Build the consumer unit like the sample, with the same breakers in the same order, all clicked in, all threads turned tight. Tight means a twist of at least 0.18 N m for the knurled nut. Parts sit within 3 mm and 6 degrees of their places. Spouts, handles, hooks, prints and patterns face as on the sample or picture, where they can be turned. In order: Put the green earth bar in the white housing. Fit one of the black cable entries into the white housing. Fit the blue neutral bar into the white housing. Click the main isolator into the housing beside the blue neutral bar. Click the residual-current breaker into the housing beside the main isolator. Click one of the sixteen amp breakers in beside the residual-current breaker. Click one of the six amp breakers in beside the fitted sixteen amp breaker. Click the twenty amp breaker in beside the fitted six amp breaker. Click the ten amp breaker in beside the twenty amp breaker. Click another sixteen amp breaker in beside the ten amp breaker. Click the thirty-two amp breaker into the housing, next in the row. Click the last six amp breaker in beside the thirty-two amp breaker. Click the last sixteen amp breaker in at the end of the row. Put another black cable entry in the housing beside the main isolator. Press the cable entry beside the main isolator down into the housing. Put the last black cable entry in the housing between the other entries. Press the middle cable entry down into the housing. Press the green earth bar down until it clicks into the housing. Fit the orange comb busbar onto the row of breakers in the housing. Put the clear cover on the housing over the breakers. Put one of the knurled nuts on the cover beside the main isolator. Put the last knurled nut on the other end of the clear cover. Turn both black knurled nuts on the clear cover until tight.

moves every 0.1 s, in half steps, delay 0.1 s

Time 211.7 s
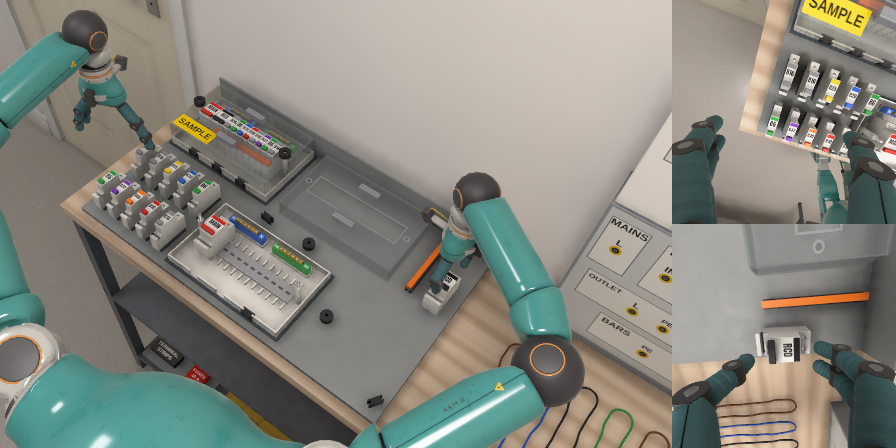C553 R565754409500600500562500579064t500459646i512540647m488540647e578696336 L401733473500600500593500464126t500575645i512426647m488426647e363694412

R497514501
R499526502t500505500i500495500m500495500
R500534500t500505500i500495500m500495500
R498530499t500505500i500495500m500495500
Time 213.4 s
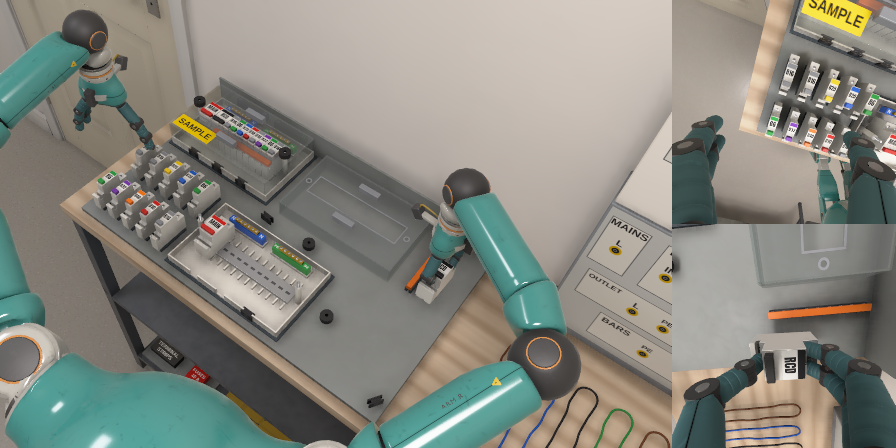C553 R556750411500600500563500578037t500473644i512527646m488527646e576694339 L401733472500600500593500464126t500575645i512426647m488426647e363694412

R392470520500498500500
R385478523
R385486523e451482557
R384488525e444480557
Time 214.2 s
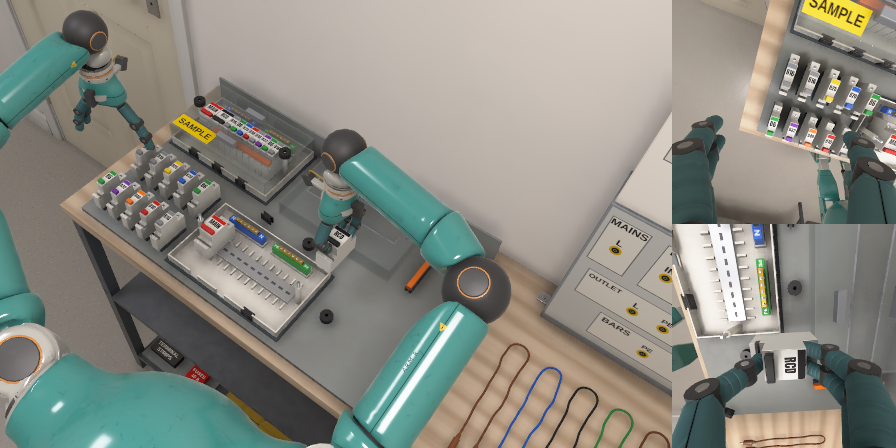C553 R506743422500600500561500579037t500473644i512527646m488527646e551687363 L401733473500600500593500464126t500575645i512426647m488426647e363694412

R385490523500498500500e416494548
R385490523e411494542
R385490523e404496538
R388492523502498501500e403502533
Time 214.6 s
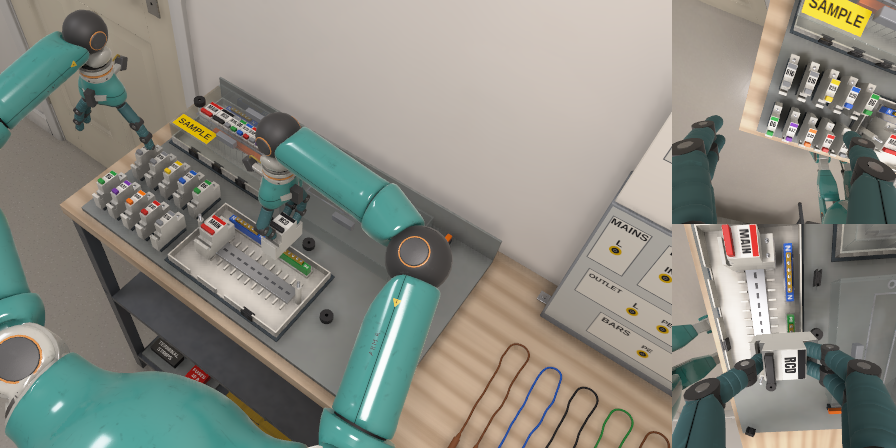C553 R480741427501600499560500580037t500473644i512527646m488527646e531686374 L401733473500600500593500464126t500575645i512426647m488426647e363694412

R399496520e406506527
R415506517e420512520
R446518510e451514513
R473532504e479516510
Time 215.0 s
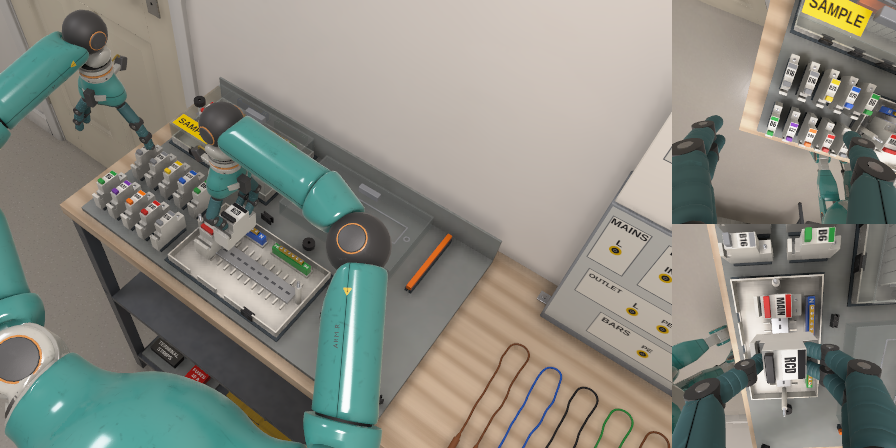C553 R461743431500600500560500580037t500473644i512527646m488527646e514688378 L400733473500600500593500464126t500575645i512426647m488426647e363694412

R492546502e499520509
R497552501e506522509
R500542500e507518507
R500528500e504512505
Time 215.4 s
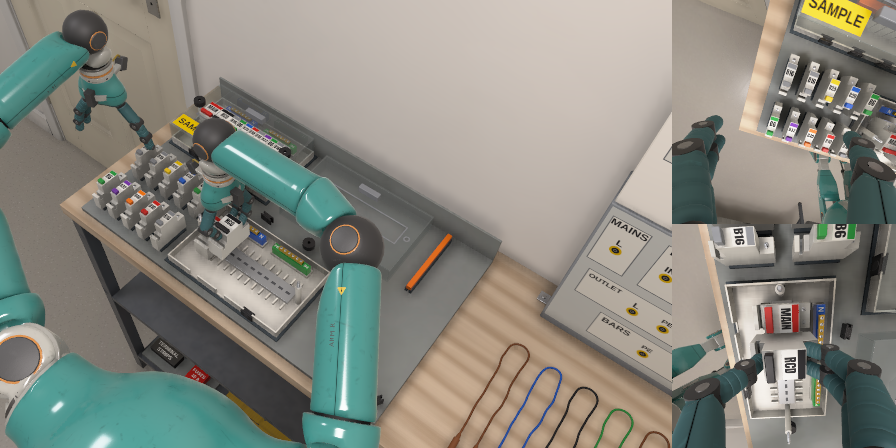C553 R460753431500600500560500580037t500473644i512527646m488527646e514693380 L401733473500600500593500464126t500575645i512426647m488426647e363694412

R503516499e503506502
R500506500
R500500500
hold
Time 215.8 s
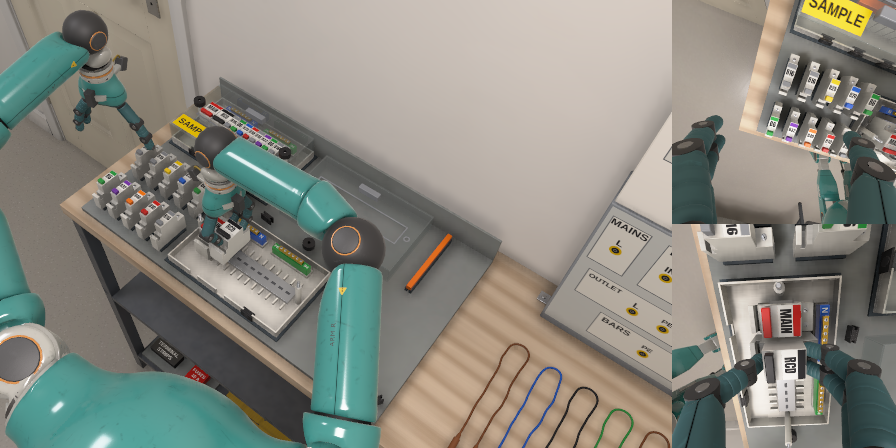C553 R460755431500600500560500580037t500473644i512527646m488527646e514694380 L401733473500600500593500464126t500575645i512426647m488426647e363694412

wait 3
R496498502
R492500502501500498500
R493506500
R497514501
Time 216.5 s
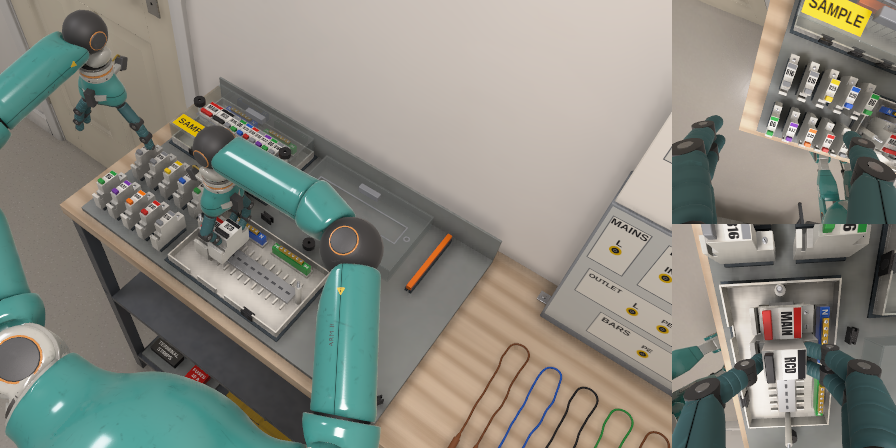C553 R459755431501600501560499580037t500473644i512527646m488527646e513694380 L401733473500600500593500464126t500575645i512426647m488426647e363694412

R500520500
R501522498
R501522498
R500522500
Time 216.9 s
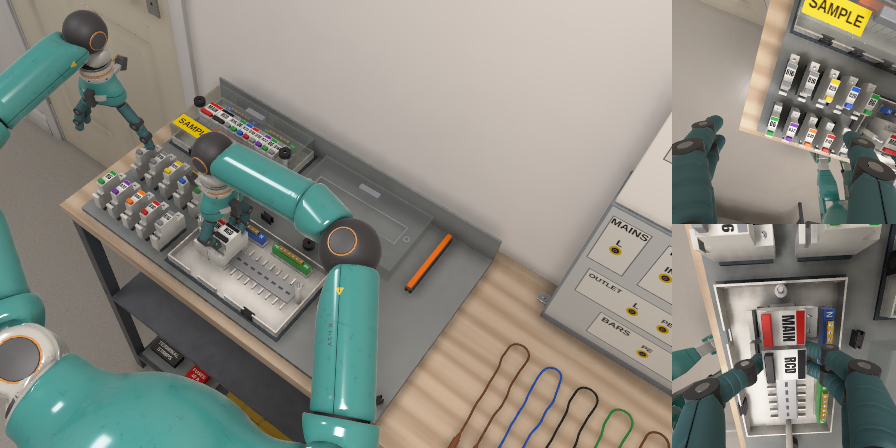C553 R459760431501600501560499580037t500474644i512527646m488527646e514696381 L401733473500600500593500464126t500575645i512426647m488426647e363694412

R500524500t500540479i500465485
R501530498
Rt500541478i500465486
R503528499
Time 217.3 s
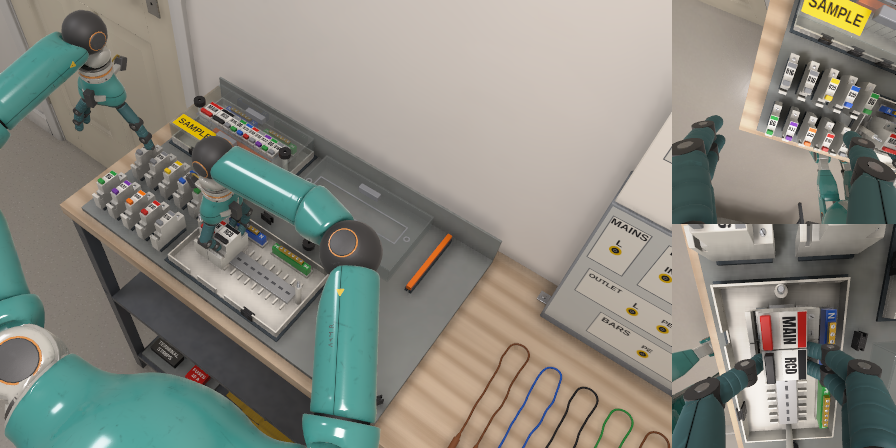C553 R459761431501600502560498580037t500474644i512528646m488528646e514696381 L401733472500600500593500464126t500575645i512426647m488426647e363694412

hold
R503526499
R503518499
R501508498
R501502498
R501498498
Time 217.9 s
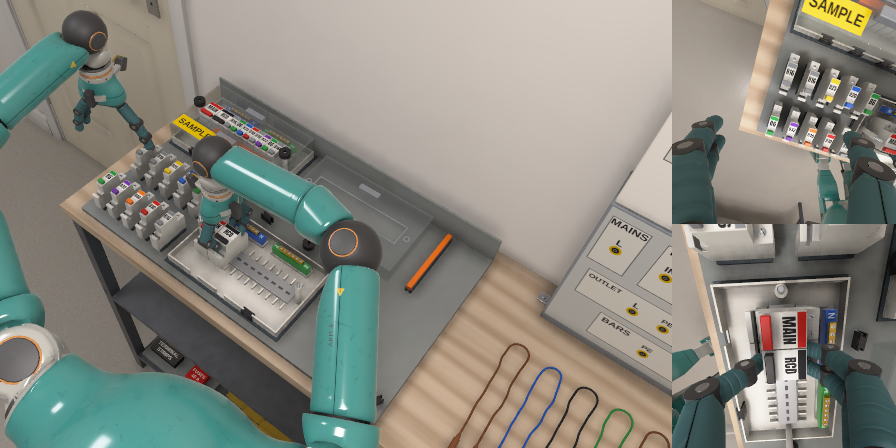C553 R459760431501600501560498580037t500474644i512528646m488528646e514697381 L401734473500600500593500464126t500575645i512426647m488426647e363694412

R501496498
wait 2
R501500498t500523492i500481495m500481495 L507502490500498500500t500492500i500509500m500509500
Rt500500499i500499500m500499500 L512506482500492500500t500488500i500512500m500512500
Rt500499500i500501500m500501500 L520512473500480500500t500489500i500511500m500511500
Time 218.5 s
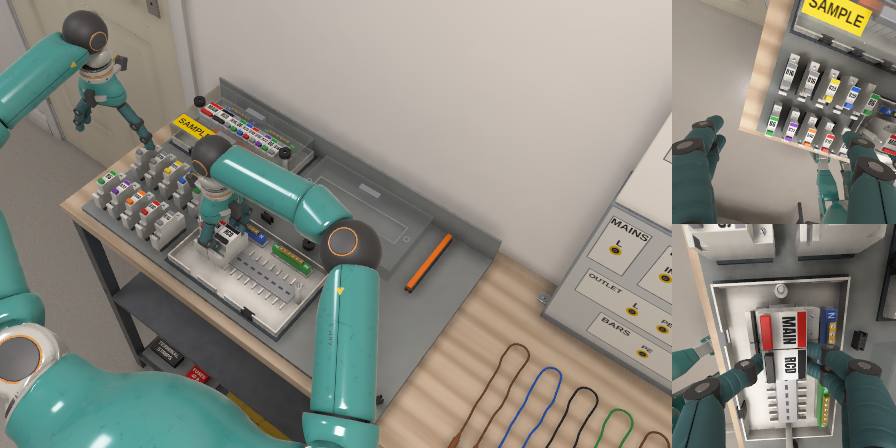C553 R459760431501600501560498580038t500473645i512528647m488528647e514696381 L402734471500600500594500465122t500570646i512432647m488432647e362694412

R503500499t500498500i500502500m500502500 L526514467500468500500t500491500i500511500m500511500
R501488498t500497500i500503500m500503500 L532516461500452500500t500493500i500511500m500511500
R504474498t500494500i500506500m500506500 L534516458500438500500t500494500i500511500m500511500e491492492
R515464491t500493501 L534516458500430500500t500494500i500511500m500511500
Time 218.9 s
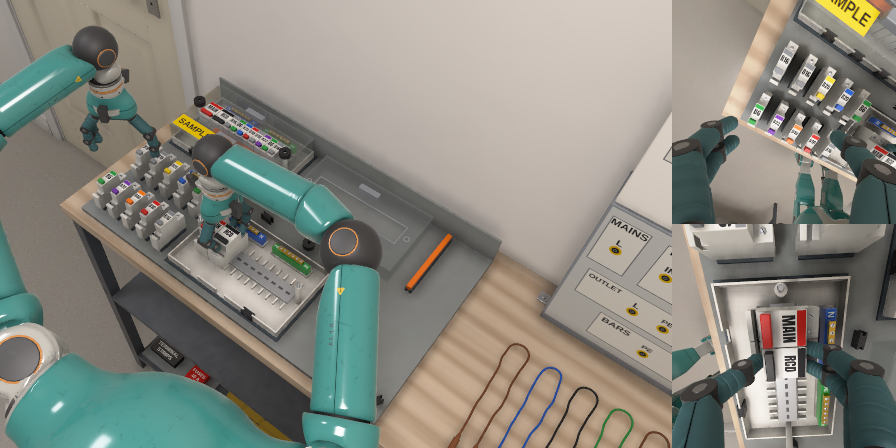C553 R459758431501600501560499580045t500469645i512531647m488531647e514695381 L408737464500600500600500494095t500558646i512446647m488446647e359694410

R534462481e536468485 L535516456500428500500t500494500i500511500m500511500
R561466465e570464473 L536518455500428500500t500493500i500511500m500511500
R585470450e597468465 L535518456500428500500t500492500i500504500m500504500
R598474440e609472453 L535520456500426500500t500491500i500505500m500505500
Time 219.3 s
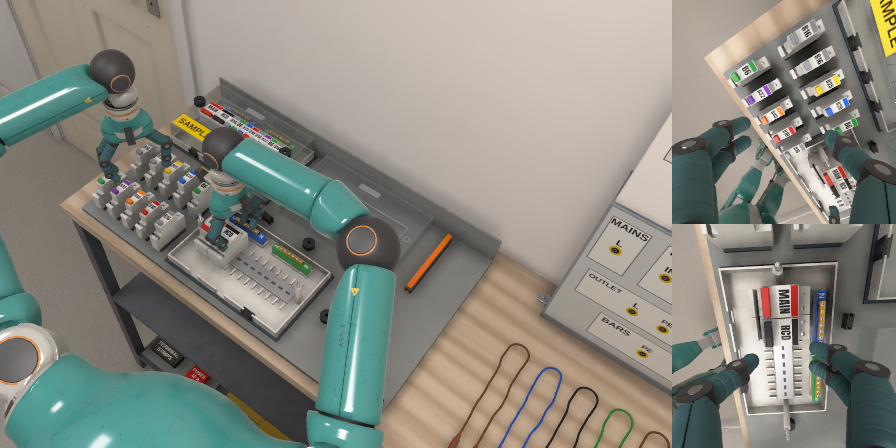C553 R469751425501600501560499580055t500464646i512536647m488536647e528688375 L416741454499600500588501547075t500551646i512459647m488459647e358693409

R604474439e607476445 L537520457500428500500t500491500
R604476439497500501500e602484437 L534522458500434500500t500499499i500504499m500504499
R604476439e598488430 L532522461500442500500t500483497i500516497m500516497
R604476439e589492424 L524528466500460500500t500499500i500501500m500501500
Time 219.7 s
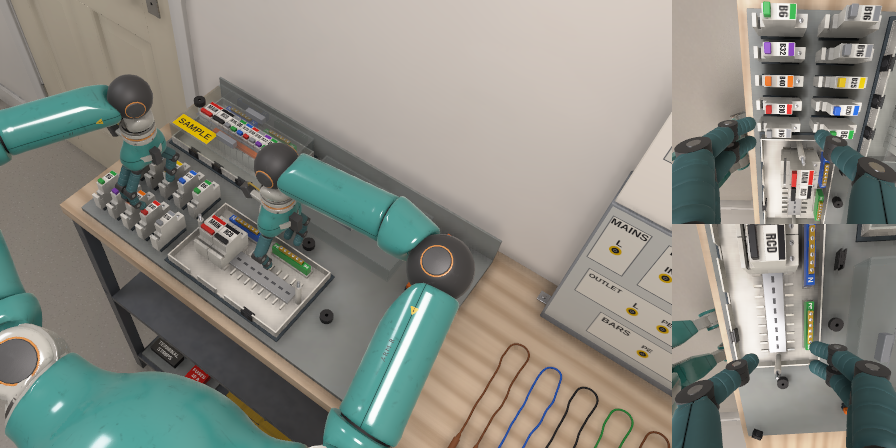C553 R492745412500600501560499580055t500463646i512536647m488536647e552684361 L423746445499600500554500584063t500543646i512463646m488463646e360692410

R604476439e584496418 L520532473498478499500t500499501i500496501m500496501
R604476439e578502412 L511532486498490499500t500504501
R604476439e571506408 L505526496
R605476437e562512407 L500516500
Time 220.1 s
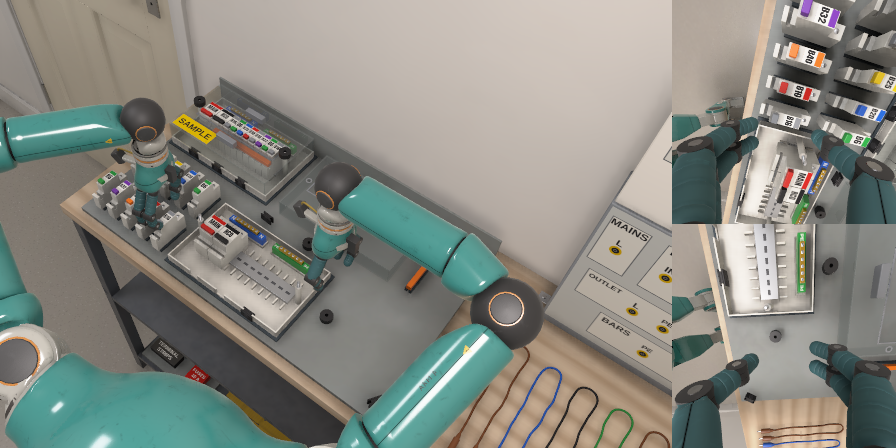C553 R515740398500600501560499580055t500463646i512536647m488536647e569684342 L427752440499600500540501592059t500539646i512463647m488463647e360694410

R603476440e554514406
R592480445e541514415
R578482453e530512424
R556488469
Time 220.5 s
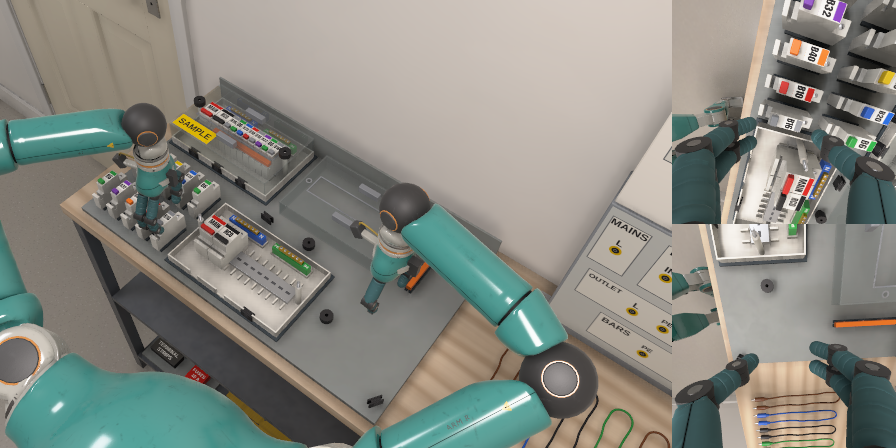C553 R536735385500600501560499580055t500463646i512536647m488536647e579687322 L427753440499600500540501592060t500539646i512462647m488462647e360694410

R534494481
R514496493
hold
hold
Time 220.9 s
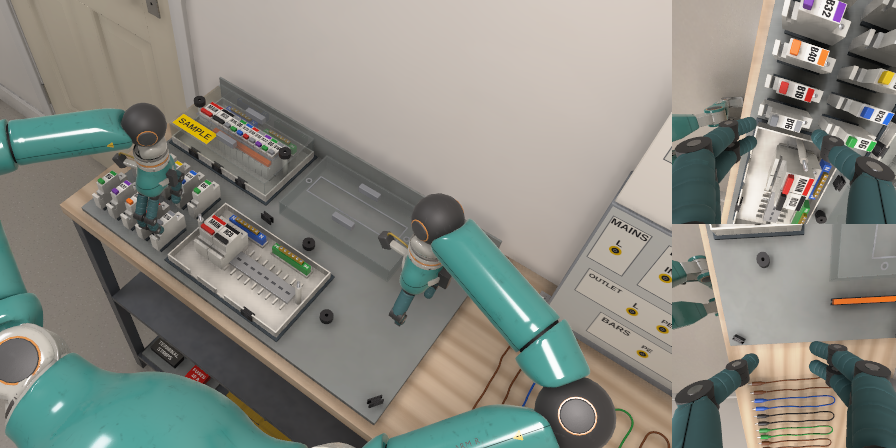C553 R543733381500600500560500580055t500463646i512536647m488536647e581688318 L427753440499600500540501592060t500539646i512462647m488462647e360694410

hold
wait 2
L500502500
hold
hold
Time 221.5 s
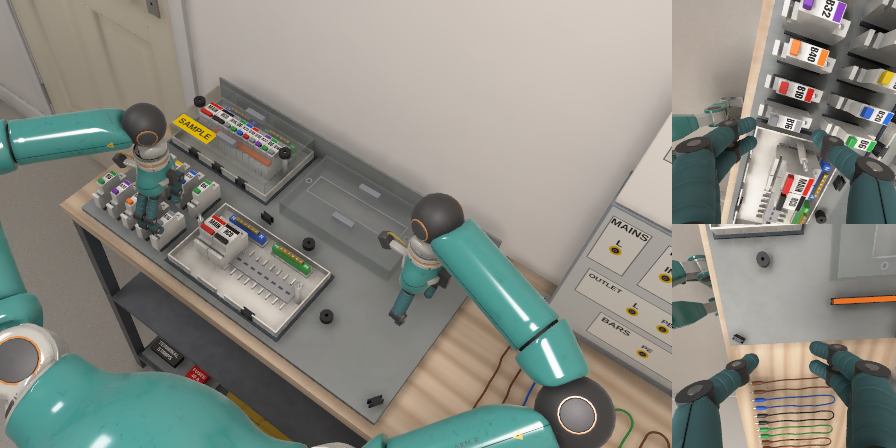C553 R543733381500600500560500580055t500463646i512536647m488536647e581688318 L427753440499600500540501592060t500539646i512462647m488462647e360694411

hold
L500508500
L500516500
L499526502501500498500
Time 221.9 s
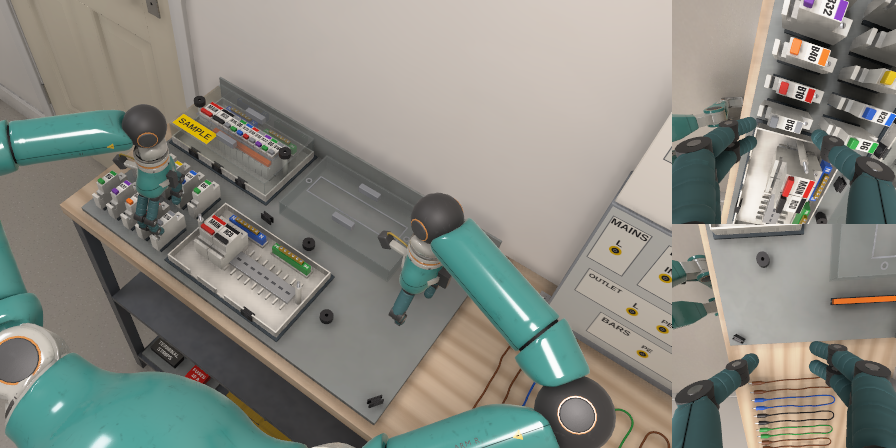C553 R543733381500600500560500580055t500463646i512536647m488536647e581688318 L427755440499600499540501592060t500539646i512462647m488462647e360694411

L499532502
L498530499
L500522500
hold
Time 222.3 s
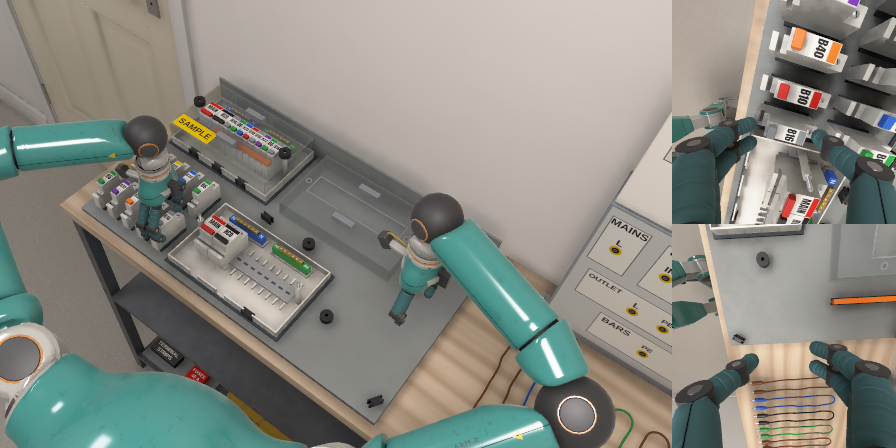C553 R543733381500600500560500580055t500463646i512536647m488536647e581688318 L427761440500600500540500592060t500539646i512462647m488462647e359697411

hold
hold
Lt500488500i500515500
L500500500
hold
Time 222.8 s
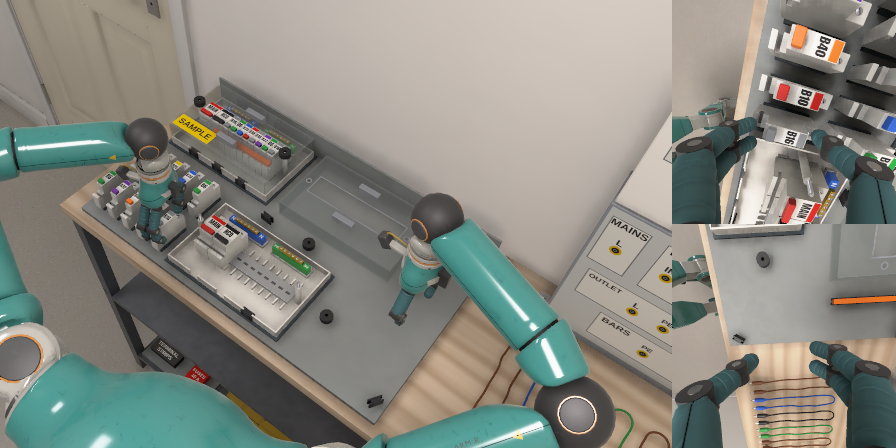C553 R543733381500600500560500580055t500463646i512536647m488536647e581688318 L427762440500600500540500592051t500534646i512469647m488462647e359697411

hold
Lt500494499i500508499
Lt500492498i500511498
Lt500490497i500515496
Lt500488496i500517495
Lt500487496i500519494
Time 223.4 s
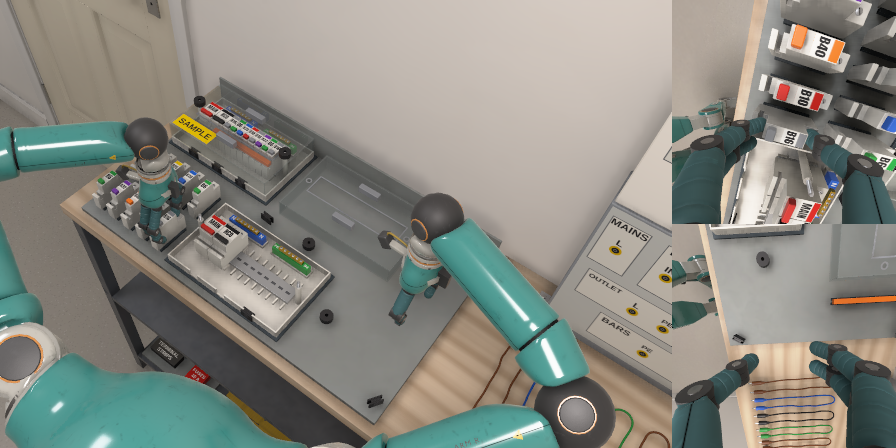C553 R543733381500600500560500580055t500463646i512536647m488536647e581688318 L427762440500600500540500592044t500529646i512474647m488462647e359697411

Lt500486496i500522492
hold
hold
L500488500
